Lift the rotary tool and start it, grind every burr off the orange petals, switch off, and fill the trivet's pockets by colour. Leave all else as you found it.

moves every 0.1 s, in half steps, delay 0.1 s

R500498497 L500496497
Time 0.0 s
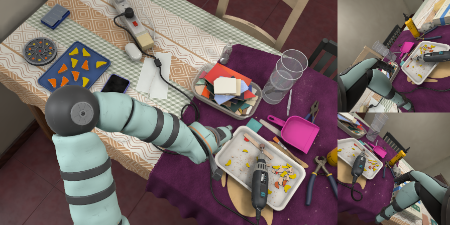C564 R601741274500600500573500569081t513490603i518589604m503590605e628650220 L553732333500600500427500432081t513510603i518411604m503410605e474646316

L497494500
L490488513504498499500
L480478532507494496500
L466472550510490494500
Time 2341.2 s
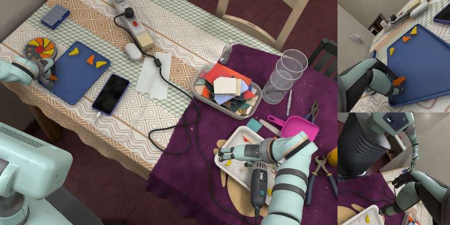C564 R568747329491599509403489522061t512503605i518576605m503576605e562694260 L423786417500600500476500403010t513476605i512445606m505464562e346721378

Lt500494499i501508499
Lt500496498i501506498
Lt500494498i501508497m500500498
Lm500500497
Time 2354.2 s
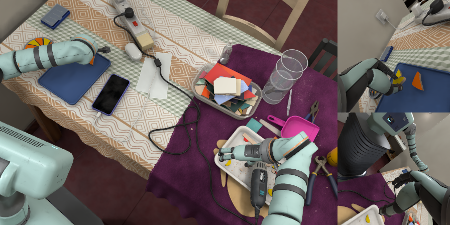C564 R568747329491599509403489522061t512503605i518576605m503576605e562694260 L443778436495600504550506413006t512474605i513448606m506463557e385742391

L393496512503476510500
L393494512503476510500
L394494511505476509500t501493498
L401498510505476509500
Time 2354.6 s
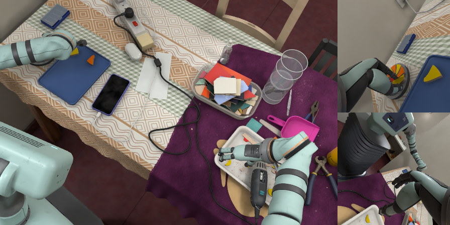C564 R568747329491599509403489522061t512503605i518576605m503576605e562694260 L419778439487599505564512424006t512474605i513448606m506463557e371737389

L416504509505480509500
L444514505502488506500
L473522502501494504500
L492518499
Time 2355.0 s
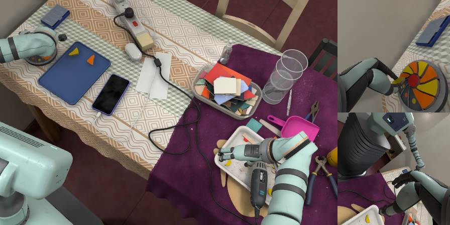C564 R568747329491599509403489522061t512503605i518576605m503576605e562694260 L401781442481598506573518435005t513473604i513449606m506463557e362734386

L499508498
hold
hold
hold
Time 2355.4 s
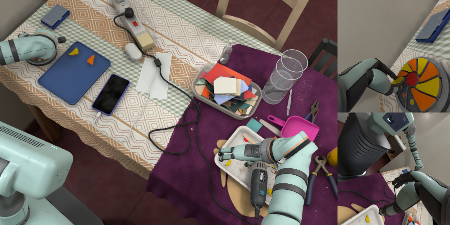C564 R568747329491599509403489522061t512503605i518576605m503576605e562694260 L400783442480598506574519435005t513473604i513449606m506463557e362735386

hold
L499498498502504499500
L500500500502510499500
L499502498
L499502498500504500500
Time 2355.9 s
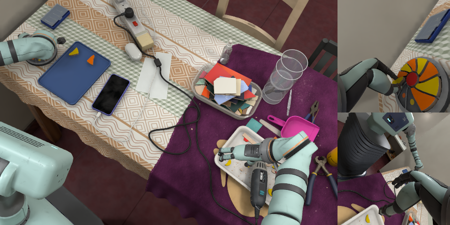C564 R568747329491599509403489522061t512503605i518576605m503576605e562694260 L400783442481598508571519433005t513473604i513449606m506463557e361734385

hold
hold
Lt501495499i501504499
Lt500498500i500501500
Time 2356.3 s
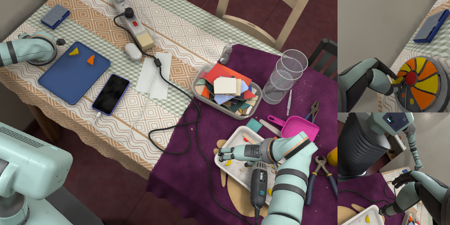C564 R568747329491599509403489522061t512503605i518576605m503576605e562694260 L400784442481598508570519431005t513473605i513449606m506463557e360735385

Lt500501500i500499500
Lt500501500
Lt500502500i500498500
Lt500502500i500497500
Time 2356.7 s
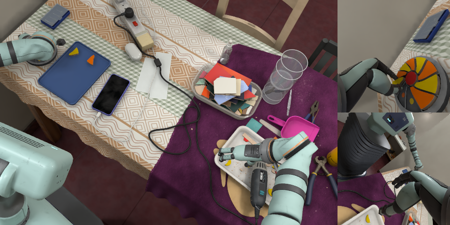C564 R568747329491599509403489522061t512503605i518576605m503576605e562694260 L400784442481598508570519431007t512475605i513448606m506463557e360735385

Lt500504500i499493500m500500501
Lm500500502
Lt501501499i500495499
Li500500499m500500502
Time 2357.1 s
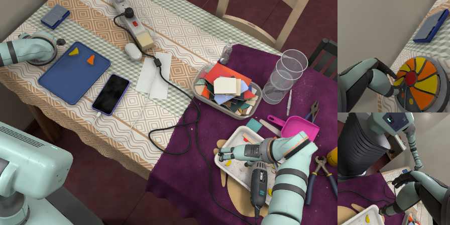C564 R568747329491599509403489522061t512503605i518576605m503576605e562694260 L400784442481598508570519431014t512479605i512442606m506463559e360735385

Lt500499500m500500502
hold
Li500501500m500500502
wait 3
L500484497
L500472497
